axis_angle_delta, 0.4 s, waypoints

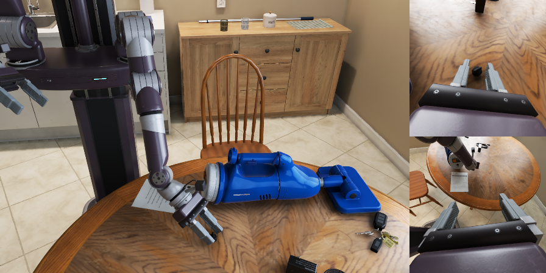R 367 -83 349, 39 70 -60, 92 -28 27, 94. L 600 400 21, 50 62 -61, 79 -62 1, 38. Camera 1232 298 769, -83 10 -54, 12 99 0

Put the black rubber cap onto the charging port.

right position: 0.0 0.0 0.0; rotation: 0.28 -0.96 0.02 0.1
left position: 0.0 -0.1 0.0; rotation: 0.06 -1.00 0.02 0.4; gripper: 0.0
